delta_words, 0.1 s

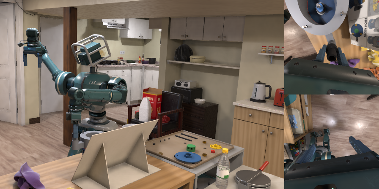R -715 185 1890, 0 100 0, -92 0 40, 110. L -311 472 1372, -1 100 0, 28 0 -96, 34. Base. Camera 652, 1 18 98, 100 -5 0

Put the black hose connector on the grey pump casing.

R right 0 L down 6 close 10 B500500500
